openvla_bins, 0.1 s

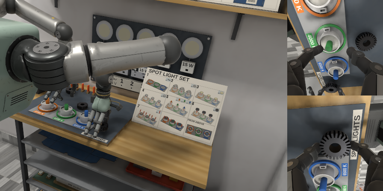R -191 133 1023, -12 90 41, -34 35 -87, 49, tips 0 -35 144, 23 96 134, 0 33 146, -23 92 138. L -381 1 1111, -14 91 40, 56 -26 79, 45, tips 0 32 145, 23 -99 132, 0 -31 147, -23 -99 132. Base. Camera 626, 13 -90 -41

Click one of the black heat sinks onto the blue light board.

122 114 128 128 131 130 70 128 128 128 128 126 129 128 128 128 128 128 128 125 120 144 126 142 135 129 128 130 128 128 128 128 128 127 128 128 128 128 128 128 128
